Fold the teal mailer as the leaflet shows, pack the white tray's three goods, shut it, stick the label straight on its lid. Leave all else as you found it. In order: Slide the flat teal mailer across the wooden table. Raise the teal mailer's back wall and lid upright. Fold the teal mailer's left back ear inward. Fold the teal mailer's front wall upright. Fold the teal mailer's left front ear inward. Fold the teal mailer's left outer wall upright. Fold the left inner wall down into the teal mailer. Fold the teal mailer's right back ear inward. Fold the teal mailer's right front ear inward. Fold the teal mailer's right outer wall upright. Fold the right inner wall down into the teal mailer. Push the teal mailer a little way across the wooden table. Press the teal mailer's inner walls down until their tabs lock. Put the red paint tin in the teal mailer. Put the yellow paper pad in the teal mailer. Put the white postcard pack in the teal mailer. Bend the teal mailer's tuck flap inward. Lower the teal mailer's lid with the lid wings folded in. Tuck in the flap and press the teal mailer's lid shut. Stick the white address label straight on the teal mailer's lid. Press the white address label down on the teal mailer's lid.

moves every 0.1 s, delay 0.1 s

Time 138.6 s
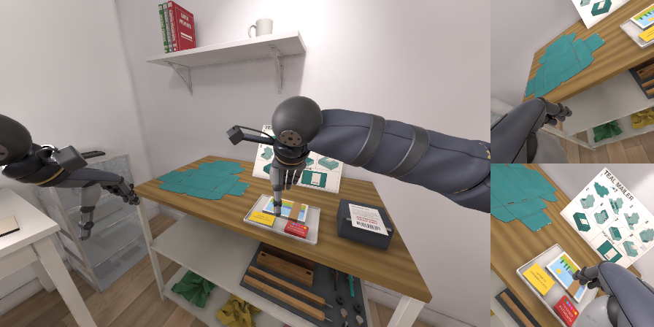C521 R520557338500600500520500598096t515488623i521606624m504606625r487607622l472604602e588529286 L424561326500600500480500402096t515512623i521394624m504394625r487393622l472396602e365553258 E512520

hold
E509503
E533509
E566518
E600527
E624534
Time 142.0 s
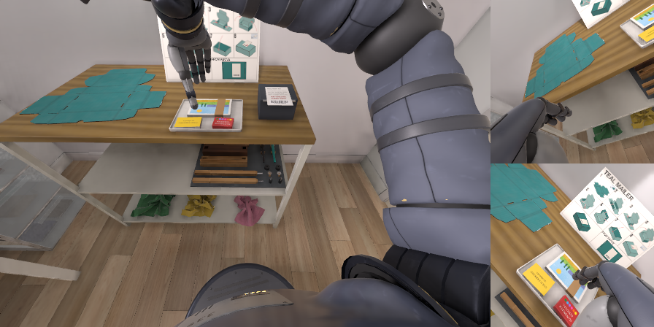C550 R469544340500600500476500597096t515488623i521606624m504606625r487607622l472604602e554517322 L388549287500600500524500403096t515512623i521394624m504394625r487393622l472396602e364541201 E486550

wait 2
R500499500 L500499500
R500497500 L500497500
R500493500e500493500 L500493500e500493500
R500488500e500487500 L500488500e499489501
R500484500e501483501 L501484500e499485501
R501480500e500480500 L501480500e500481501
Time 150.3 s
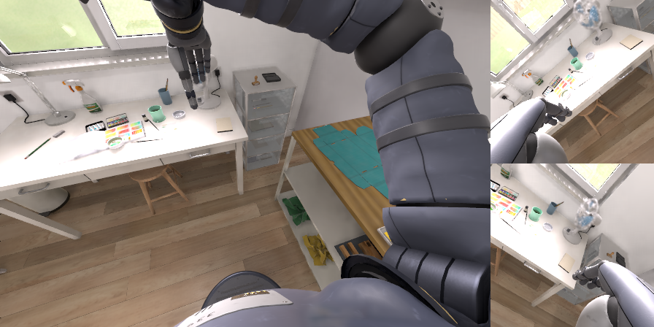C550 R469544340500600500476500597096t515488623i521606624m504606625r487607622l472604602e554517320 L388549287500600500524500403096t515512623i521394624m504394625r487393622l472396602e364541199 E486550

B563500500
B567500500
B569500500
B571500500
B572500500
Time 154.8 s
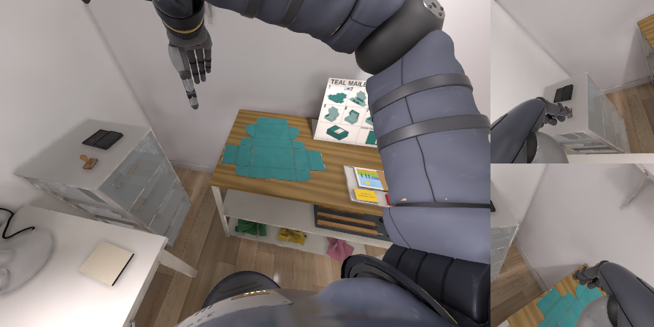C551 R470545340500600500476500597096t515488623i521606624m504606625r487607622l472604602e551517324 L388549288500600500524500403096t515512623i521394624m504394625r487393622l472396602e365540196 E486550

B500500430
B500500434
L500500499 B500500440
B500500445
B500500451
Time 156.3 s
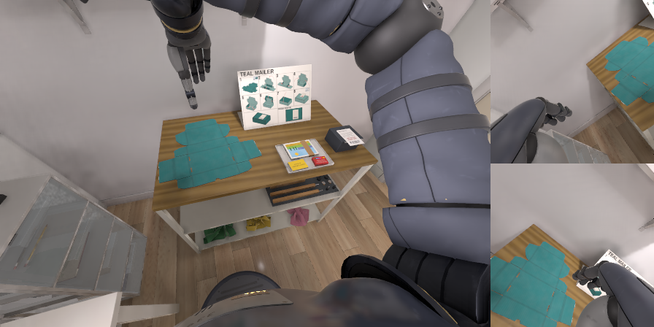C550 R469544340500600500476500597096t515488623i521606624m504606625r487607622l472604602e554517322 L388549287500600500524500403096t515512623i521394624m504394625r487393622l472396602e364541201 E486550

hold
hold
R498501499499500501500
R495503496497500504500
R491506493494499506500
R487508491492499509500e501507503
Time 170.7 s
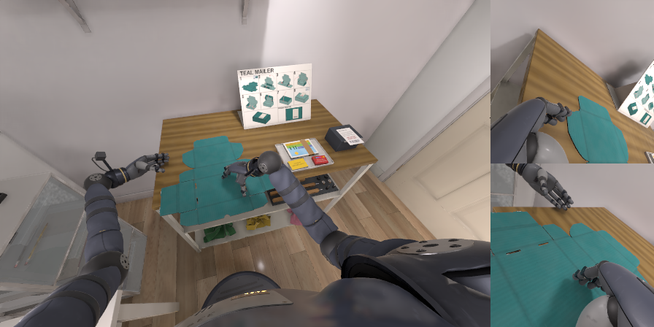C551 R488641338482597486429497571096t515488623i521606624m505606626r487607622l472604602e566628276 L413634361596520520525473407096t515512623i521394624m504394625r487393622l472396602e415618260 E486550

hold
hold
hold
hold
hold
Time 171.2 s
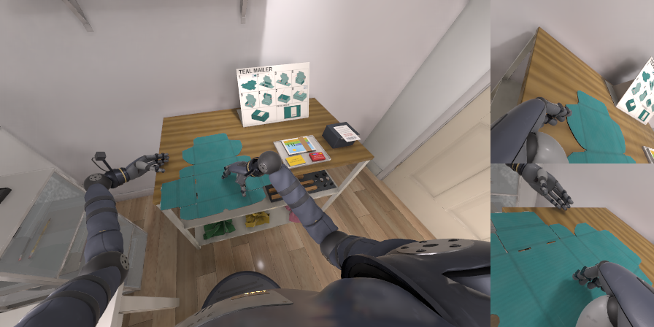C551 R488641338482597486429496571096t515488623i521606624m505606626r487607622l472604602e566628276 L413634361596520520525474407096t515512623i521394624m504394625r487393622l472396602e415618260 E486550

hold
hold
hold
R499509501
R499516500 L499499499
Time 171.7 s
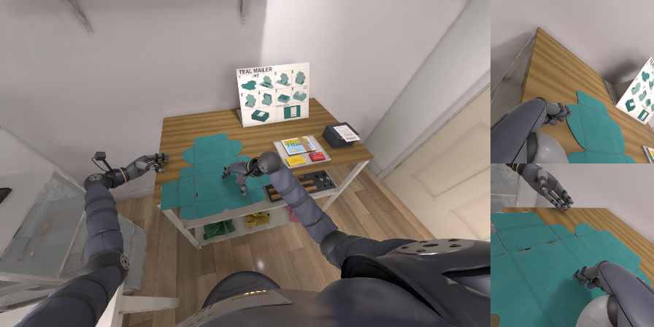C551 R488641338482597487429496570096t515488623i521606624m505606626r487607622l472604602e565628277 L412633361596520520525474407096t515512623i521394624m504394625r487393622l472396602e415618261 E486550

R499516500
R500511500502499501500 L499500500500499500500
R500507499506499503500
R501504497510500503500
R502505496515500504500m499501500 L500500500
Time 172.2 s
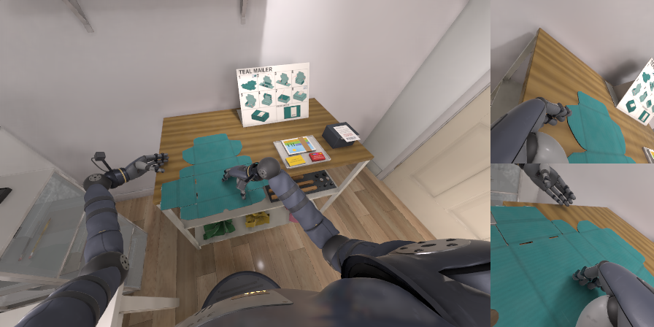C551 R487647339480597490429492570096t515487623i521606624m505606625r487607622l472604602e567629273 L412633361596520521526474407096t515512623i521394624m504394625r487393622l472396602e415618261 E486550

R502506495518500505500 L500501501
R501507495519500505500 L500501501
R501508496518500505500 L502501501
R501507497515500504500 L510501504e502502498
R501506499512500503500 L522501508e503504495
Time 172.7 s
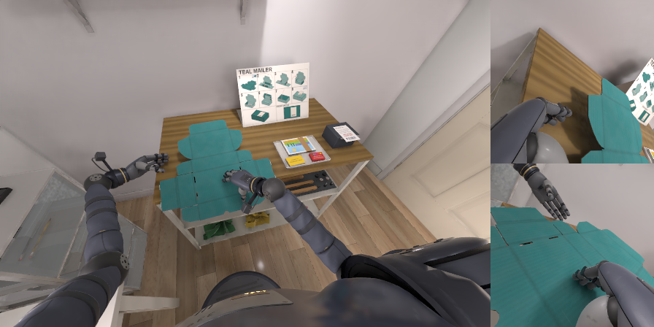C550 R487649338471594520431465563096t515487623i521606624m504607625r487607622l472604602e573631259 L412634362596520521526474407096t515512623i521394624m504394625r487393622l472396602e415618261 E486550

R500505500507500502500 L539502514e504506493
Rm499499500 L551502517e503505493
Rt500501500 L551501516e501503495
R500503501498500499500 L541501513e500501498
R500502502492500498500 L523502507e501500500
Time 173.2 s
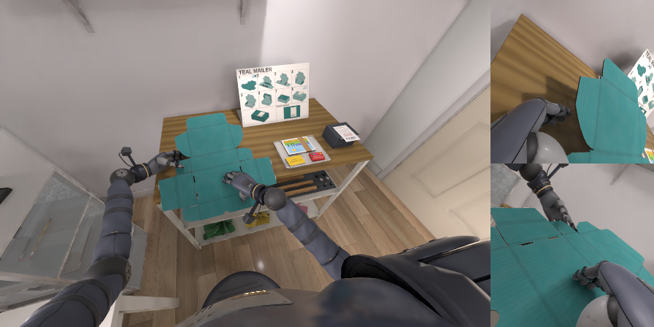C550 R487650338468590531432456558096t515487623i521606624m504607625r487607622l472604602e575631254 L433634368596521521526474407096t515512623i521394624m504394625r487393622l472396602e416620259 E486550

R499500504486500496500 L508501503e501500500
R499498505482500495500
R499498506479501493500m500498501
R498498506477501491500m500498501 L500500501
R498498506476501490500
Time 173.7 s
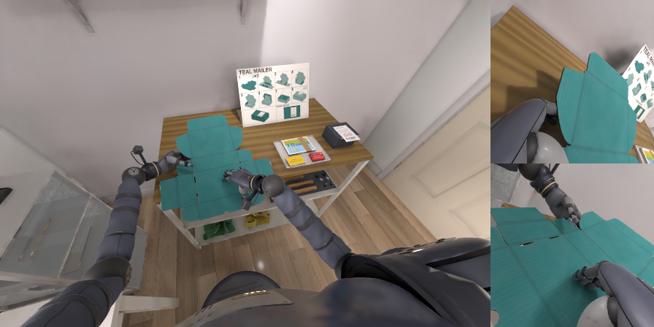C550 R487648338474596509430475566096t515488623i521606624m504607625r487607622l472604602e571631265 L439635370596520521526474407096t515512623i521394624m504394625r487393622l472396602e416620259 E486550

R498500505477500488500
R497501505480500487500 L499499501
R497503504482500486500m498499501 L501496499501501501500
R497503503484500486500 L502491495503503502500
R498505501489500490500t500499500m498500502e491488523 L505484488505505503500i502501500
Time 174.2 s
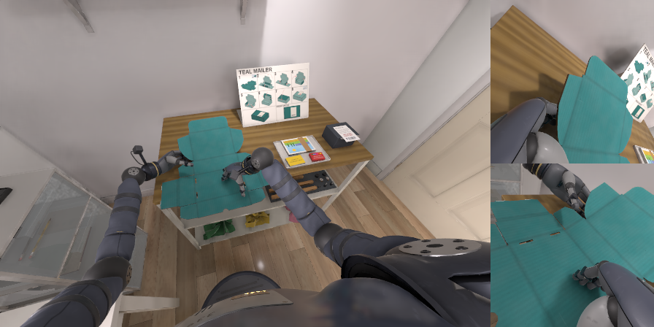C550 R486645340492597477429511570096t515488623i521606624m505605624r488606622l472604602e560626284 L439634370596520521525474407096t515512623i520394624m504394625r487393622l472396602e416620259 E486550

R500508499493500494500r499501500e501492514 L507478482506507504500
R502510498m498502501e502496507 L510477474507506504500i502502501
Rr500503500 L511481467508504504500
Rm498503501 L512488460507502503500
Rm498503501r500503499 L513495456506501502500
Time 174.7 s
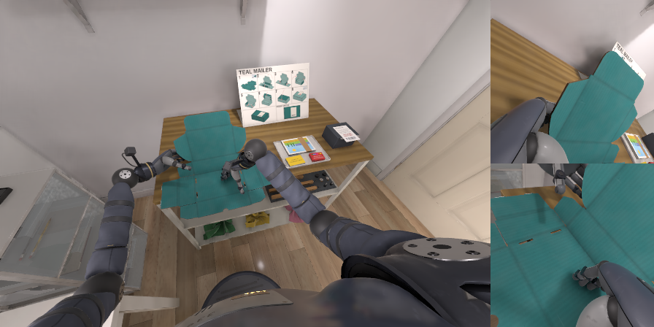C550 R486644341498596471430520569096t515487623i521606624m504604625r487606622l472604602e559623291 L443624358596524515519486403096t515512623i521392623m504394625r487393622l472396602e414624249 E486550

Rm498503501 L513502455505501501500i501503501
Rm498504501 L509506459503501501500i500503501
Rr500499500 L495506472501501502500
L477504486499501504500i499499500r500503501
Rm497504501 L454501494495502508500i499498499r500504501
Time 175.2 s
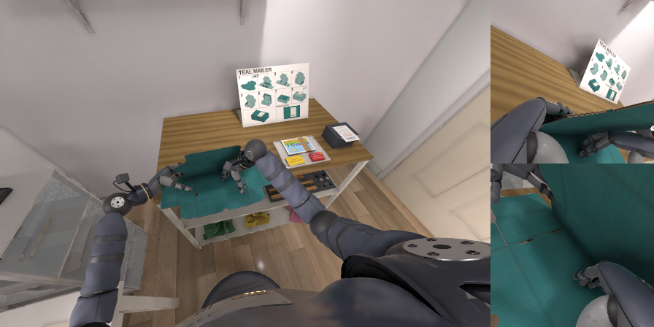C550 R486644341498596471430520569096t515487623i521606624m504605625r487608621l472604602e559623291 L446624336595527516519495402096t515512623i522396625m504394625r488390621l472396602e414629228 E486550

L440500499492504512500r499504501
Rm497505501 L445499508490506516500r500501500
L460501518488507520500i500497499
Rm498506500 L475510530485510528500r500499500
L484520538483512535500
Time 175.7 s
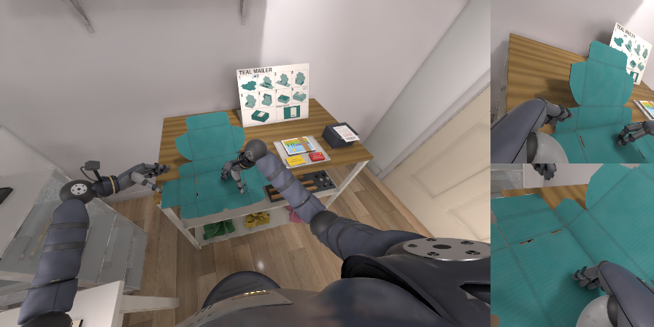C550 R486643341498596471430519569096t515487623i521606624m503605626r487607621l472604602e560623291 L422625337586551503513485402096t515512623i521398625m504394625r488394622l472396602e395618236 E486550

L490524536485512534500
Rm498506500 L496523528489511529500
Rm498507500 L512520519493509522500
L526517512497506515500
L528511502499503508500
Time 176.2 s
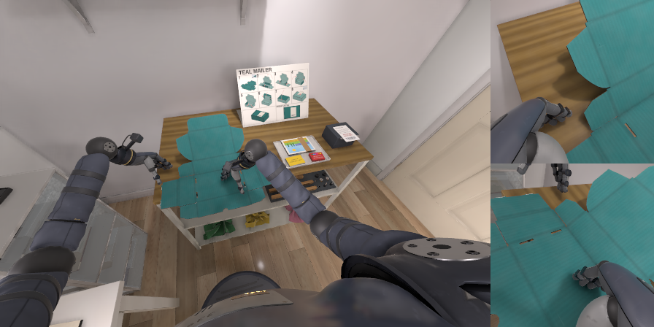C550 R486643341498596471430519569096t515487623i521606624m504605626r487607621l472604602e559623291 L417637351546585473506466406096t515512623i521395625m504394625r487393622l472396602e393603263 E486550

Rm498508499 L522503491
L517496478500500499500
L517492469501499497500
L521492469502498496500
Rm498509500 L524492476504498497500
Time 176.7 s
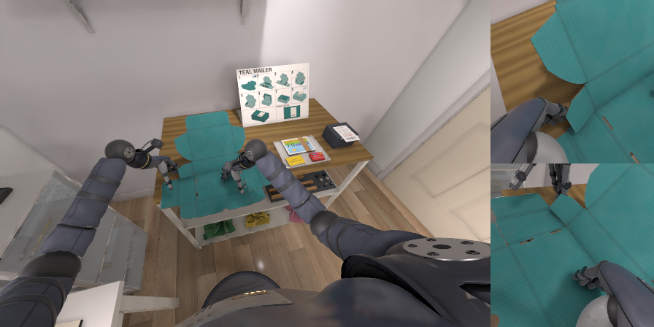C550 R486644341498596471430520569096t515487623i521606624m504605625r487607621l472604602e559623291 L429637343540587473507467406096t515512623i521393624m504394625r487393622l472396602e394607258 E486550

L531497487504498498500i501501500
L535501498
L534503510501500500500
L528503516
Rm498509500 L515500513i501495498
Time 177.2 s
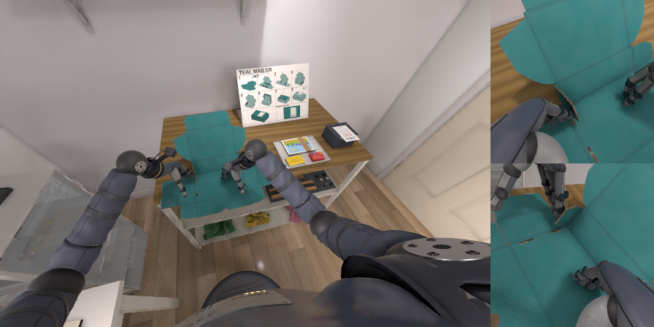C550 R486643341498596471430520569096t515487623i521606624m504606625r487607621l472604602e559623291 L444635338543588479509473404096t515512623i521398625m504394625r487393622l472396602e397613254 E486550

L501496503501499499500i501494498
L484488489506497498500i501493498
L472484475511495498500i501493498
R501510499495500495500m497510499 L476495460516492497500i500496499
R500510500494500494500 L488510451520489497500i500501500e475502411
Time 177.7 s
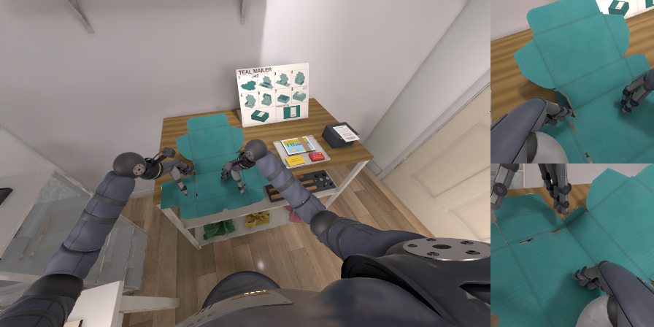C550 R486643341498596471430520569096t515487623i521606624m504605626r487607621l472604602e559623291 L442631335545589489513481403096t515512623i522393624m504394625r487393622l472396602e394613248 E486550

R500510500493500494500 L499517448521488499500i499502501e478492410
R500509500492500494500e495493511 L506517450521489501500e489487417
R500509501491500493500e496491514 L512518453520490503500e507493423
R499508502490500492500m498510498e495488517 L518519454517492509500
R499508502490500490500e491487518 L525521457513493515500e563519430
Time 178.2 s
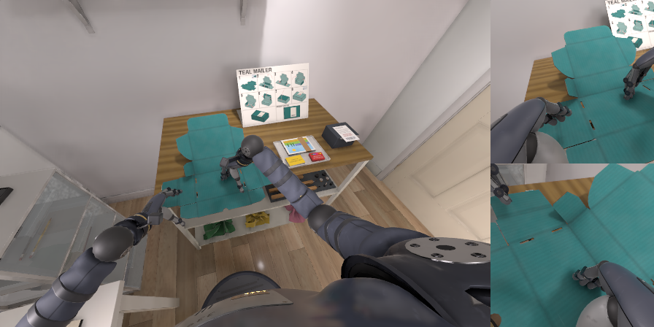C550 R485642342503594466431527568096t515487623i521606624m504606626r487607621l472604602e558620295 L442637310542585532532519407096t515512623i521394624m504394625r487393622l472396602e388611204 E486550

R499508503489500490500e490486518 L536521466507494523500e585527447
R500507503489500490500e490485519 L546521476501495529500e593526467
R499507503488500490500m498512499e490482520 L545516486499495527500e580518484
R498507504487500489500e489479521 L535511493498497521500e562508492
R498507504487500488500e487478521 L520506498498499513500e540503496
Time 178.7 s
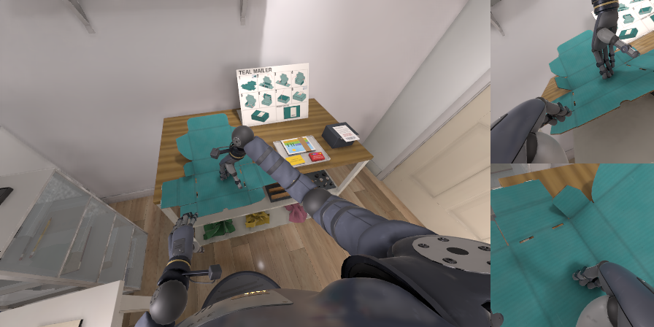C550 R484640343515588455436543563096t515487623i521606624m504605625r488607621l472604602e553612306 L460647293503589545528542414096t515512623i521394624m504394625r487393622l472396602e428622179 E486550

R498507503488501488500m497513498e486478519
R499508502490501490500r499501501e488484513 L500502502499500501500
Rm497514497
hold
Rm498515497r498503500
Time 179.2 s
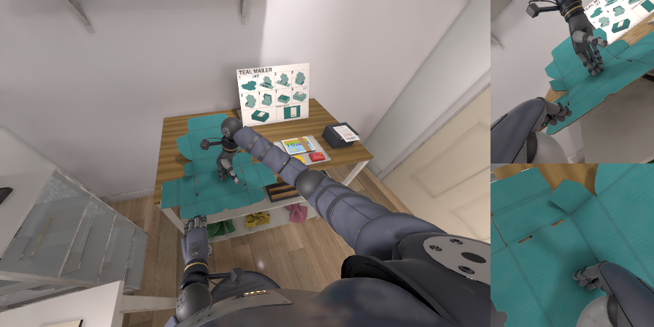C550 R483638344526580445443558558096t515487623i521606624m504604626r488605622l472604602e549603314 L465648292492590543524544413096t515512623i521394624m504394625r487393622l472396602e439623178 E486550

Rm498515497
Rr498503499
Rm498515496
L499501503
Rr498503499
Rr497504499 L500501503
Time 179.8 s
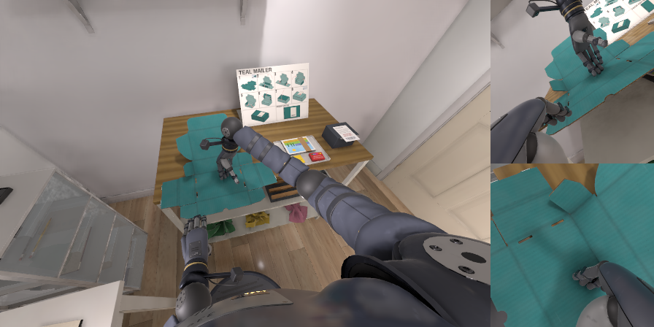C550 R483638344526580445442558558096t515487623i521606624m504606625r488606622l472604602e549603314 L465648292492590543524544413096t515512623i521394624m504394625r487393622l472396602e438623178 E486550

hold
Rm498515496
L500503502500500501500
R504513500 L504516504502500502500e500501502
R504515500495501498500e502499501 L509529506504500503500e495504508
R505516501495502497500m499516497e503497502 L509530507504500503500e495505510
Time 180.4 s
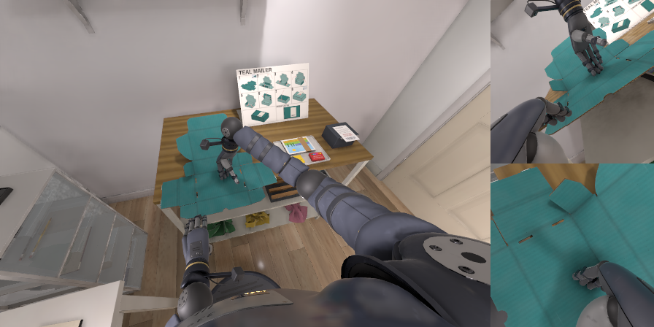C550 R483638344526580445442558558096t515487623i521606624m504606625r488606622l472604602e549603314 L466651293491589544524545414096t515512623i521394624m504394625r487393622l472396602e439623179 E486550

R505517500495502497500r497505499e503498502 L505523509503500502500
Rr496506499 L500515515501500501500
Rr496507499 L496509520
Rm498518496r495508498 L496502518e497507514
R505516499 L497495514m501496500e493505512
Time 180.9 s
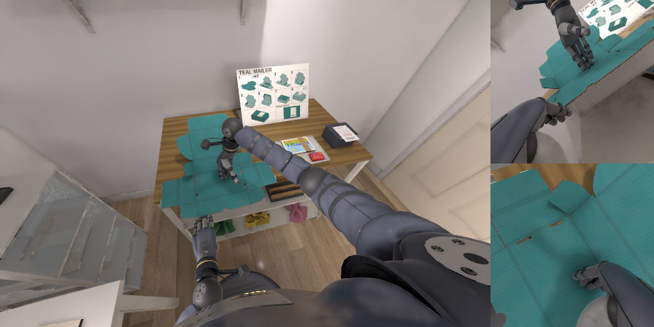C550 R482639345524580446442557559096t515487623i521606624m504605625r489604622l472604602e551601316 L467661299487586549522550417096t515512623i521394624m503397626r487393622l472396602e438626185 E486550

Rm499517496r496508498 L498489512m502493499e494504510
L498483511m503492499e495503508
L498478511m503491499r501498499e492504511
Rm501515497 L498475513498501500500m503490498e493505514
Rm501514498 L495472518494502497500i501498499m504488498r501497499e496508522
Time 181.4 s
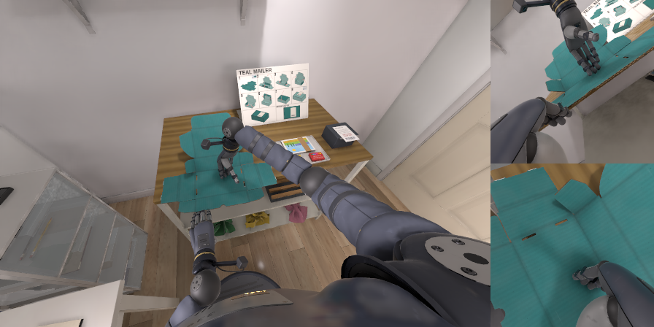C550 R483638346524581446443556560096t515487623i521606624m502608624r487607622l472604602e551601316 L466655302487586549523550417096t515512623i521395625m502399626r487395622l472396602e435628190 E486550

Rm502514498 L493472523489503493500e496511532
Rm502513498r498506498 L491476525486505491500i500499500m503488498r500497499e492512542
L489482525484507489500m502490497r499500500e487509546
R504518497494500497500m502512499 L489488520485508490500
R505518496495500498500m502512499 L490492514488507492500
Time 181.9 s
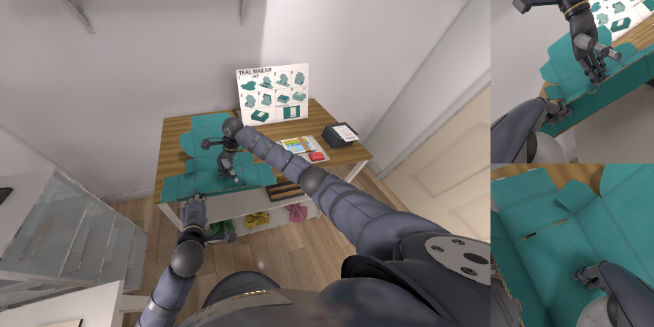C550 R482638346523581446443556560096t515487623i521606624m503608624r487607622l472604602e551601316 L462642311501594533524532408096t515512623i521393624m506391625r488392621l472396602e432633206 E486550

R506518495496500499500 L493496507492505494500m499497499
R506518494497500501500r498506498 L495498503m499498500r500501500
R506519493498500502500 L496499501497501498500m498498500
R507519492499499503500r498505498 L497500500m498499500
R507519491500499504500m501512499r498504499 L496501499498502499500m497500500
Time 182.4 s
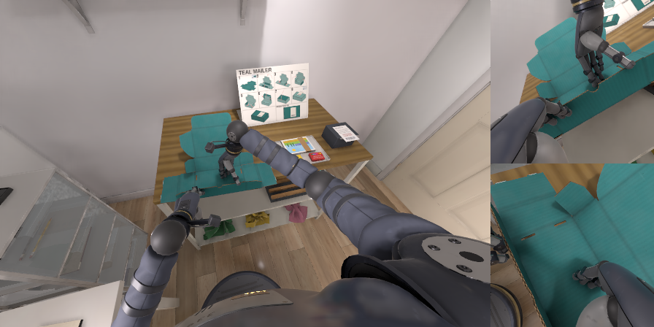C550 R483640345518586452440548564096t515487623i521606624m504608625r487608621l472604602e556604313 L460639313512597521519519404096t515512623i521394624m507390624r487393621l472396602e427633214 E486550

R506520491501499504500 L494502497498503498500m497500500
R505521492502499505500m501510499r499500500 L488503494498505495500m496501500
R505521492503499505500m500509499r501496501 L479506491497508492500m497501501
R505520492502499505500t498503501m500508499r502495501 L464507490496512489500m498501501
R504520494501499504500t496506502r502496501 L454505492494515487500m499500500
